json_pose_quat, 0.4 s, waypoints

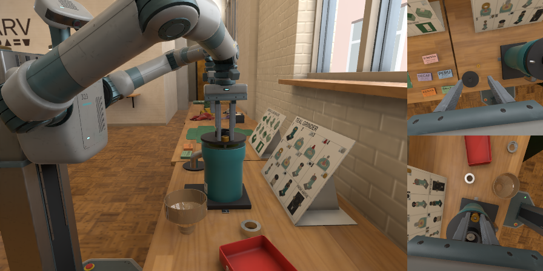R 571 -58 254, 0 0 -100, -100 -7 0, 29. L 544 278 298, 0 0 -100, 1 -100 0, 74. Base. Camera 508 -823 449, -1 97 -24, 100 0 -2
{"right": {"position": [0.571, -0.058, 0.254], "rotation": [0.000, 0.732, -0.682, 0.003], "gripper": 0.029}, "left": {"position": [0.544, 0.278, 0.298], "rotation": [0.001, -1.000, -0.004, 0.001], "gripper": 0.074}, "base": [0.000, 0.000, 0.000]}

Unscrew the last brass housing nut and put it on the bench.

{"right": {"rotation": [0.003, 0.957, -0.290, 0.001], "gripper": 0.015}, "left": {"rotation": [-0.001, -1.000, -0.009, 0.001]}}
